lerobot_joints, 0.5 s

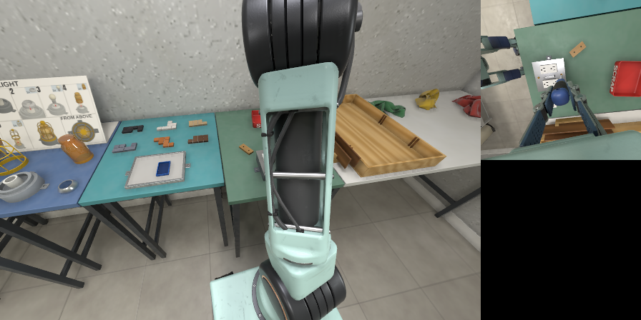R joints -11 21 -43 82 15 84 -124, 486 -157 223, -1 3 -100, 100 4 -1, 31. Torso joints 262. Base. Camera -2 114 550, 68 -18 -71, -26 -97 0
{"j1.pos": -11.5, "j2.pos": 20.9, "j3.pos": -42.6, "j4.pos": 81.7, "j5.pos": 15.3, "j6.pos": 84.3, "j7.pos": -123.6, "grip.pos": 22, "t1.pos": 261.6, "forward.pos": 0.0, "left.pos": 0.0, "turn_left.pos": 0.0}

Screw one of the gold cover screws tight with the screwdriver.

{"j1.pos": -10.9, "j2.pos": 20.9, "j3.pos": -41.3, "j4.pos": 82.3, "j5.pos": 14.6, "j6.pos": 83.5, "j7.pos": -126.5, "grip.pos": 1, "t1.pos": 261.5, "forward.pos": 0.0, "left.pos": 0.0, "turn_left.pos": 0.0}
